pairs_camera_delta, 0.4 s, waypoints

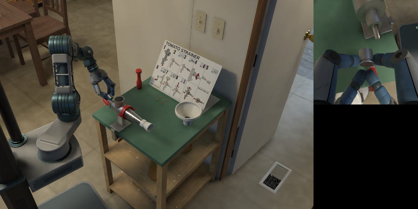R -272 -54 1796, 44 84 30, -84 27 47, 17, tips 0 -26 156, 29 0 157, 0 10 150, -10 0 149. Base. Camera 2031, 0 -75 -66

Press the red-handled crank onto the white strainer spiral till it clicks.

position x=-33 y=+5 z=-12 rotation rx=-12.0 ry=+1.9 rz=-7.3 grip=-15 thumb thumb_x=+0 thumb_y=+13 thumb_z=-6 index index_x=-27 index_y=+4 index_z=-14 middle middle_x=+0 middle_y=-6 middle_z=-4 ring ring_x=+7 ring_y=+0 ring_z=-4 | base forward=+1 left=+0 turn_left=+0.0
